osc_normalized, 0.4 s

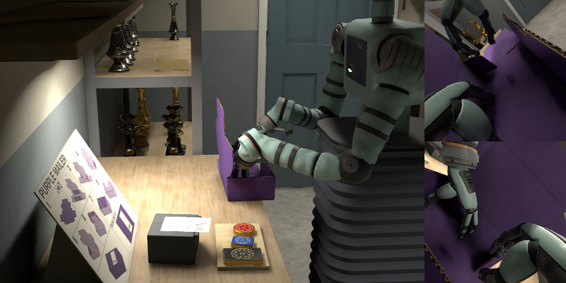R 403 -70 873, 24 5 -97, 95 21 25, 26, tips 13 21 104, 18 58 105, 4 62 105. L 438 45 812, 7 0 -100, -33 94 -2, 81, tips 14 11 102, 18 -89 104, 3 -91 105. Base. Camera 615 1579 1452, -6 -95 -30, -100 6 0

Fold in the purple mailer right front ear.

[-0.024, -0.039, 0.162, -0.022, 0.094, 0.081, 0.40, 0.000, 0.000, 0.000, 0.000, 0.000, 0.000, 0.000, -0.017, 0.000, 0.002, 0.000, -0.001, 0.000, 0.000, 0.000, -0.81, -0.008, -0.003, 0.000, 0.000, 0.000, 0.000, 0.006, 0.008, -0.002, 0.000, 0.000, 0.000]
